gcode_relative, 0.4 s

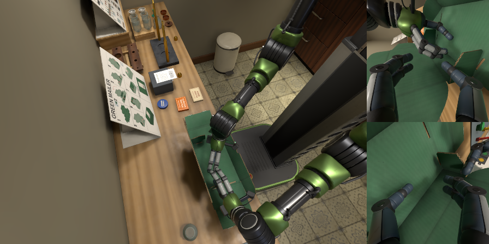R 483 115 824, 32 58 -75, 36 66 66, 60, tips 0 -40 146, 12 38 147, -12 38 147. L 501 183 898, 16 -93 -34, -5 33 -94, 57, tips 0 37 146, 12 -38 147, -12 -38 147. Base. Camera 629 297 1619, -9 -47 -88, -97 25 -4

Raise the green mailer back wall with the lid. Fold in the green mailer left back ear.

T1 G91 G1 X-0.3 Y-0.1 Z0.2 A0.0 B0.0 C0.0 S83.4
T1 M100 (thumb) 0.0 1.1 0.0
T2 G91 G1 X-3.0 Y-5.3 Z-6.9 A1.0 B0.3 C-0.1 S64.5
T2 M100 (thumb) 0.0 2.0 -0.4
